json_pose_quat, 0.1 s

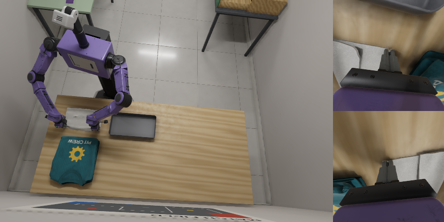R 523 -102 822, 2 1 -100, -97 -23 -2, 5. L 467 162 823, 2 0 -100, 97 24 2, 5. Base. Camera 827 690 2479, -38 -1 -92, -27 96 10
{"right": {"position": [0.523, -0.102, 0.822], "rotation": [0.009, -0.785, 0.620, -0.005], "gripper": 0.005}, "left": {"position": [0.467, 0.162, 0.823], "rotation": [0.006, 0.618, 0.786, 0.006], "gripper": 0.005}, "base": [0.000, 0.000, 0.000]}

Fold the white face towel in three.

{"right": {"position": [0.517, -0.104, 0.848], "rotation": [0.031, -0.785, 0.619, -0.025], "gripper": 0.000}, "left": {"position": [0.460, 0.161, 0.848], "rotation": [0.027, 0.618, 0.785, 0.034], "gripper": 0.000}}
